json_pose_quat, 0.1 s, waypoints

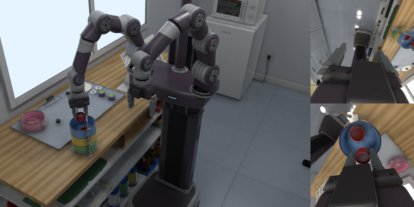R 403 -305 194, 0 1 -100, 79 -61 -1, 45. L 410 58 387, 0 0 -100, 0 -100 0, 94. Base. Camera 1352 652 1174, -72 -41 -56, -51 86 4
{"right": {"position": [0.403, -0.305, 0.194], "rotation": [0.004, -0.897, -0.443, -0.001], "gripper": 0.045}, "left": {"position": [0.410, 0.058, 0.387], "rotation": [0.000, -1.000, 0.000, 0.001], "gripper": 0.094}, "base": [0.000, 0.000, 0.000]}

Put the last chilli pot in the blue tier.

{"right": {"position": [0.403, -0.309, 0.158], "rotation": [-0.001, -0.898, -0.439, -0.004], "gripper": 0.037}, "left": {"position": [0.410, 0.057, 0.387]}}
